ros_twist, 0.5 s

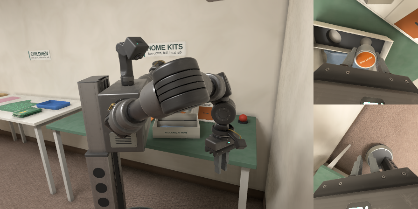R 418 -341 182, 0 0 -100, -83 -55 0, 20. L 370 472 129, 0 0 -100, 99 -10 0, 52. Base. Camera 250 -930 594, -7 96 -29, 100 5 -5

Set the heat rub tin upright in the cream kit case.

right_twist: {linear: {x: 0.000, y: 0.000, z: 0.000}, angular: {x: 0.00, y: 0.00, z: 0.00}}
right_gripper: {position: 0.020}
left_twist: {linear: {x: 0.000, y: 0.007, z: -0.132}, angular: {x: 0.00, y: 0.00, z: 0.03}}
left_gripper: {position: 0.043}
cmd_vel: {linear: {x: 0.000, y: 0.000}, angular: {z: 0.000}}
